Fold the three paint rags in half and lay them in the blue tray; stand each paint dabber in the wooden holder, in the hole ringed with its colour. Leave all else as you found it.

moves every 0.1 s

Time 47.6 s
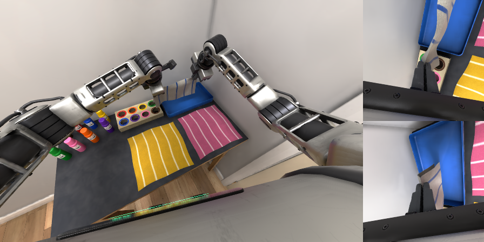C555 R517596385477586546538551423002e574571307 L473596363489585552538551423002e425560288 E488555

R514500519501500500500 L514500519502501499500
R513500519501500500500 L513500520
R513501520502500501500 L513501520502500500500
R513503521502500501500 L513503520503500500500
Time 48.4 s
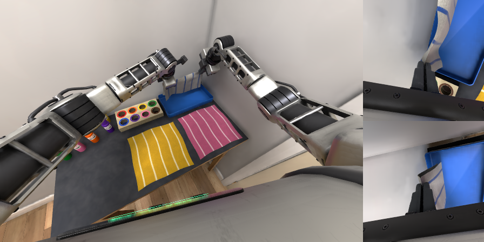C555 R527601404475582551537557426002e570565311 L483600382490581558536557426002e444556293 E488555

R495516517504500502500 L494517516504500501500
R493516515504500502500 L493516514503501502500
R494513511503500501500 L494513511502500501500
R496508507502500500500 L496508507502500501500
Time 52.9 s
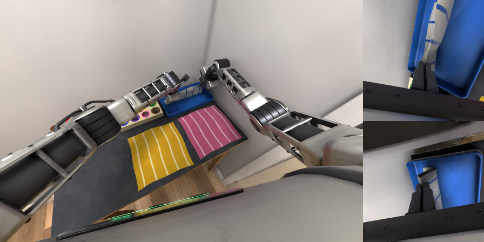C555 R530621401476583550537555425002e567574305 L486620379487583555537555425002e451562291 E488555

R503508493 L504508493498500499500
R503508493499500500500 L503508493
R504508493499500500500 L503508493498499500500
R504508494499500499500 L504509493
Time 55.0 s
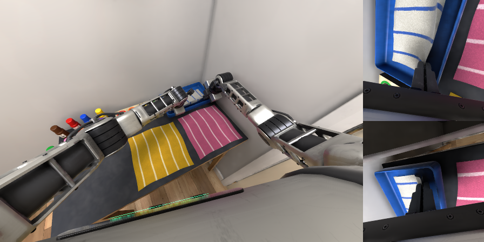C555 R537634389479588543539547421002e574580298 L492634366487588546539547421011e454569287 E488555

R500500500
hold
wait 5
R500497500499500499500 L500497500499500499500
R501494499497500499505e497499503 L501494499498500499505e496495504
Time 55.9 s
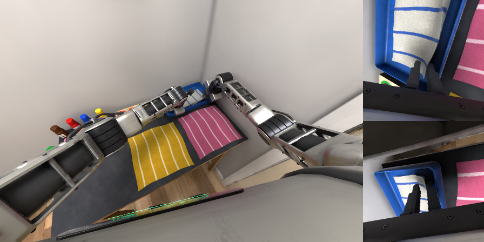C555 R537633388479588542539547421014e574580298 L492633366488588545540546421014e454569287 E488555

R501489498495500498500 L501489498496500498500
R501486496494500497509 L501485497494500497509
R500484495494500497500 L501484495493500497500
R499485494494499497504 L499484494494499498504
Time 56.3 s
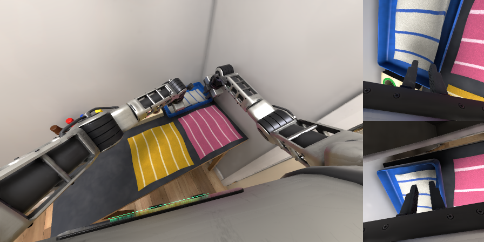C555 R537627387483592535541539417023e574578301 L492627365491592538541538417023e452566289 E488555

R497485493495499497500 L496485493495499499500
R494485492496500498503 L493486492495500499503
R491487490495500498500 L491487490495500499500
R489488488495500498503 L488488488495499499503
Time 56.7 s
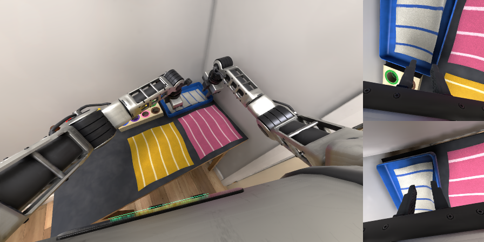C555 R535621383486595528542531415030e573576303 L490621361492595531542532415030e447565289 E488555

R487489487496500498500 L487489487495499499500
R486490487496500498500 L486491487495500499500
R489493490496500498500 L489494489496500499500
R492496494 L492496493
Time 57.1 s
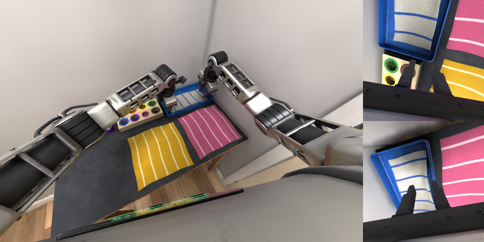C555 R530617378489597522543525413033e571575304 L484617356494597525543525413033e439565289 E488555

R497499497 L497499497499500500500
R499500499 L500500499
hold
L500500500
R500500499
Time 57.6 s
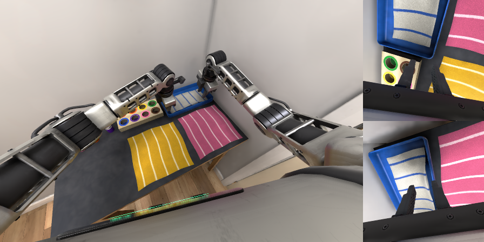C555 R529617377489597522543524413033e571575304 L484616355494597524543524413033e438566288 E488555

R498500496499500500500 L497500496499500500500
R495500490499500499503 L494500490499500500503
R489500481498500499500 L489501481498500499500
R485501473497500499500e504506494 L485501474497500499500
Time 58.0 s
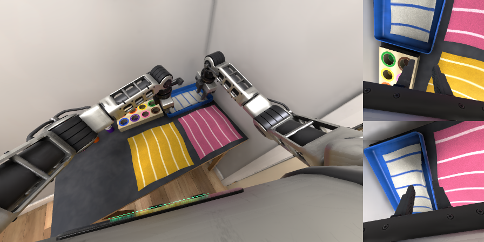C555 R527616374490597521543523413036e571577303 L482616352494597523543523413036e434567286 E488555

R483502469497500499500e505505494 L483502470496500500500
R483503468497500498500e506502496 L483503468496500500500
R483504467496501498500e505501498 L483503468496500499500
R483503468496501499500e505500499 L483503469495500499503
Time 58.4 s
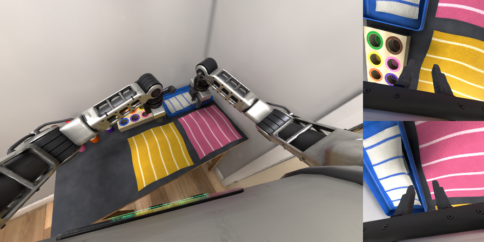C555 R519618359493598516544517412036e573578301 L474617337495598517544518412036e423572280 E488555

R484503468496500499503e503500499 L484504469495500500500
R484504469496500498500e502498500 L484505469496500500500
R484505468496500498500e499501499 L484505469496500500500
R485505469496500499500e499501499 L484505470495501499500
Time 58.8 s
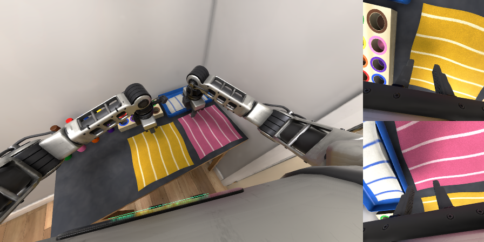C555 R512619345495599510543511411039e574578301 L467619323496599511543512411039e413574272 E488555

R485506467496501499500e498501500 L484506469495501499500
R484506467497501498500e496503499 L484507468496500499500
R483509465497500499500e494503499 L483509466497500499500
R483512464496501499500e494504498 L483512466497501498500
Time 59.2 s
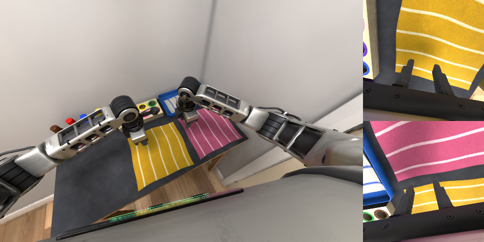C555 R505622331497600506543506410039e573579300 L460622309498600506543506410039e404576262 E488555

R485515467496501499500 L485515468496501498500
R488518471496500498500 L487517472496501499500
R492520479497500499500 L491520480497501499500
R496522488498501499500 L495522488498500499500
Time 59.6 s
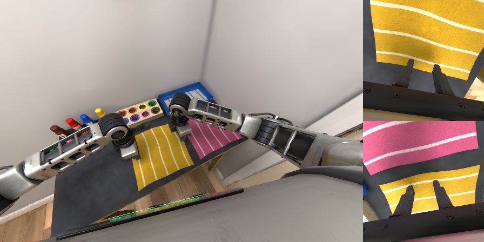C555 R500630318500600500542501409039e569582297 L454630297500600501542501409039e398576252 E488555

R498519494 L498520494
R499515498 L499515498
R500508500 L500508499
L500502500
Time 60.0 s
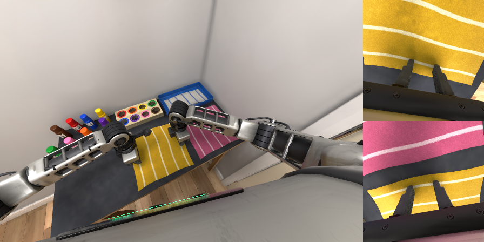C555 R500636317500600500541499409039e569584296 L453636296500600500542500409039e398578249 E488555

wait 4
R500501500 L500501500
R500502500 L500503500
L500504500
R500501500 L500503500
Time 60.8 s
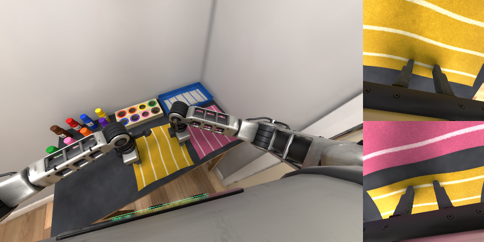C555 R500637317500600500542500409039e569584296 L453637296500600500542500409039e398578249 E488555

R500502500 L500503500
L500503500
R500501500 L500503500
R500501500 L500503500
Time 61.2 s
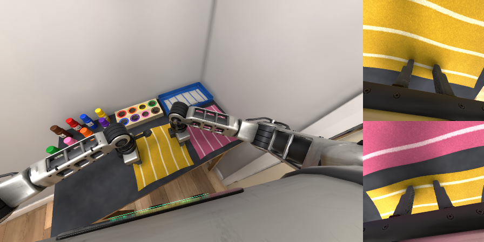C555 R500637317500600500542500409039e569584295 L453638296500600500542500409039e398578249 E488555

R500502500 L500503500
R500502500 L500504500
hold
R500502500500500500496 L500504500500500500494
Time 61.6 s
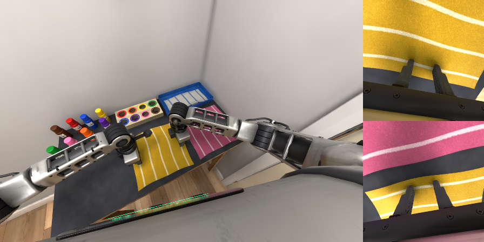C555 R500638317500600500542500409039e568584296 L453639296500600500542500409039e398579249 E488555

L500503500
R500501500
R500501500
R500502500500500500495 L500503499500500500494
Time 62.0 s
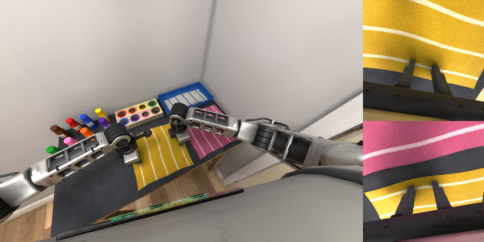C555 R500639317500600500542500409035e569585295 L453639296500600500542500409034e398579249 E488555

hold
R500501500500500500492 L500503499500500500495
R500502501
R500502500500500500496 L500503500500500500494
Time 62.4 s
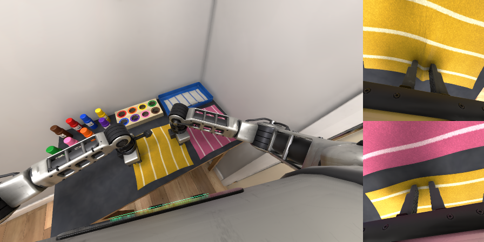C555 R500639317500600500542500409023e569585295 L453639296500600500542500409024e398579249 E488555

hold
R500503500500500500494 L500502500500500500494
hold
R500503500500500500496 L500503500500500500496
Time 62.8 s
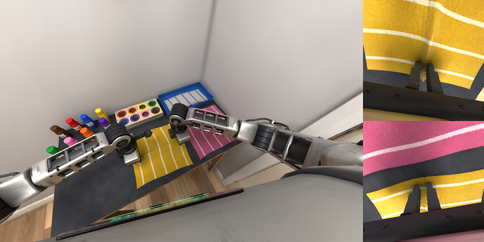C555 R500639317500600500542500409014e569585295 L454639296500600500542500409013e399579249 E488555

R500502500
R500502500499500500497 L499503500500500500497
hold
R500503500500500500495 L499503500500500500495
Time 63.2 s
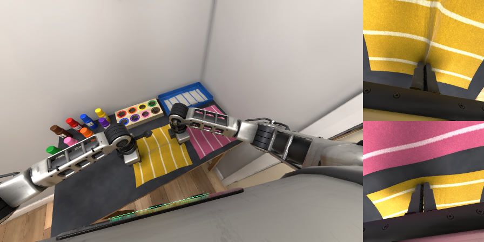C555 R500639317500600499542499409004e568585295 L454639296500600500542500409003e398579249 E488555

hold
hold
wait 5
R500500501
R500497501500500500540
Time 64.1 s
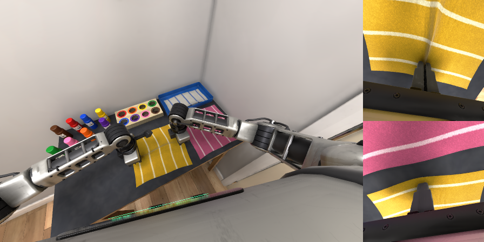C555 R500639317500600500542500409000e568585295 L454639296500600500542500409002e398579249 E488555

hold
hold
R500500500
hold
R500500500
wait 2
R500501500
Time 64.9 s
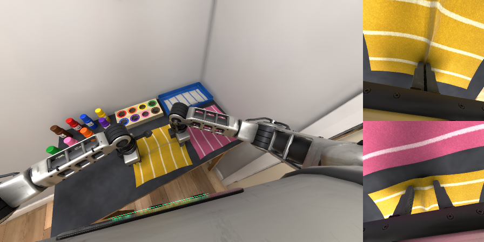C555 R500638317500600500542500409040e569584296 L454639296500600500542500409002e398579249 E488555

R500502500
R500504500
R500504500
R500504500
